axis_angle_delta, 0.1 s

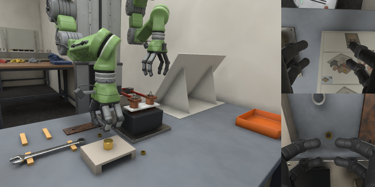R 459 -121 25, 0 0 -100, -98 -21 0, 21, tips 18 -19 130, 18 19 130, -18 18 130, -18 -19 130. L 259 178 170, 0 0 -100, -21 98 0, 71, tips 18 44 147, 18 -43 146, -18 -44 147, -18 44 146. Base. Camera 948 -262 271, -86 45 -25, 46 89 5

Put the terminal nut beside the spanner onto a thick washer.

right position: 0.0 -0.1 -1.9; rotation: 0.09 0.18 -0.98 0.6; gripper: 2.1; thumb: 0.0 0.0 0.0; index: 0.0 0.1 0.0; middle: 0.0 0.0 0.0; ring: 0.0 0.0 0.0
left position: 0.0 0.0 0.0; rotation: 0.91 0.16 0.38 0.1; gripper: 7.2; thumb: 0.0 0.0 0.0; index: 0.0 0.0 0.0; middle: 0.0 0.0 0.0; ring: 0.0 0.0 0.0
base: 0.0 0.0 0.0
